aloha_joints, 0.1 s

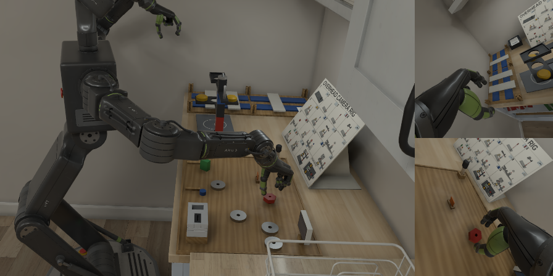R joints 84 70 -95 81 98 -43 -12, 542 -425 944, -1 1 -100, 94 33 -1, 50, tips 15 15 125, 23 79 126, 6 79 125, -10 40 66, -22 39 60. L joints 109 86 -60 123 87 -94 38, 372 377 1247, 17 2 -99, -98 -8 -17, 60, tips 15 -10 124, 24 -84 126, 6 -85 126, -10 -40 66, -21 -39 59. Torso joints 452. Base. Camera 5 -1378 1667, 28 84 -46, 96 -28 5
[1.898, 1.509, -1.050, 2.141, 1.512, -1.649, 0.671, 0.62, 0.015, -0.010, 0.124, 0.024, -0.084, 0.126, 0.006, -0.085, 0.126, -0.010, -0.040, 0.066, -0.021, -0.039, 0.059, 1.468, 1.230, -1.659, 1.421, 1.704, -0.756, -0.210, 0.52, 0.015, 0.015, 0.125, 0.023, 0.079, 0.126, 0.006, 0.079, 0.125, -0.010, 0.040, 0.066, -0.022, 0.039, 0.060, 0.452, 0.000, 0.000, 0.000]

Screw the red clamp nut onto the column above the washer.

[1.898, 1.509, -1.050, 2.140, 1.511, -1.649, 0.671, 0.62, 0.015, -0.010, 0.124, 0.024, -0.085, 0.126, 0.006, -0.085, 0.126, -0.010, -0.040, 0.066, -0.021, -0.039, 0.059, 1.461, 1.225, -1.664, 1.423, 1.687, -0.748, -0.199, 0.51, 0.015, 0.015, 0.125, 0.023, 0.079, 0.126, 0.006, 0.079, 0.125, -0.010, 0.040, 0.066, -0.021, 0.039, 0.060, 0.452, 0.000, 0.000, 0.000]
